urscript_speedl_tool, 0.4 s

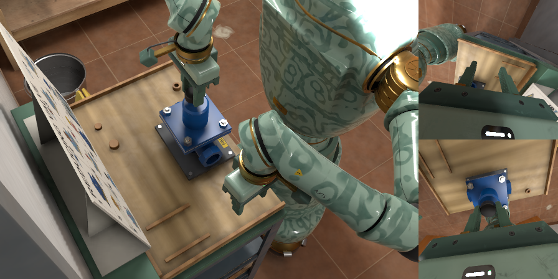R -4 686 545, 0 100 0, -54 0 84, 32. L 109 737 334, 1 100 -1, -78 0 -62, 50. Base. Camera 898, 4 84 53, 100 -4 0

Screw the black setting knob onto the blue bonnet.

speedl(in_tool([-0.010, 0.000, 0.018, 0.00, 0.00, 0.00]), a=5) # right
rq_move(203) # right
speedl(in_tool([0.000, 0.000, 0.000, 0.00, 0.00, 0.00]), a=5) # left
rq_move(140) # left
set_base([0.000, 0.000, 0.000])
